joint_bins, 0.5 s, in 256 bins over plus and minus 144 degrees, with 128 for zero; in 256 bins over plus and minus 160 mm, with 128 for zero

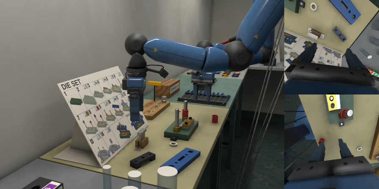R joints -25 -14 117 0 -102 132, 319 -104 119, 0 0 -100, 96 -29 0, 46. L joints 7 22 81 0 -103 -7, 565 271 162, 0 0 -100, 0 100 0, 94. Torso joints 807. Base. Camera 440 1158 450, 12 -96 -25, -99 -12 0

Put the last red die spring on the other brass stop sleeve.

124 120 125 128 139 132 125 128 128 128 128 128 128 255 128 128 128 128
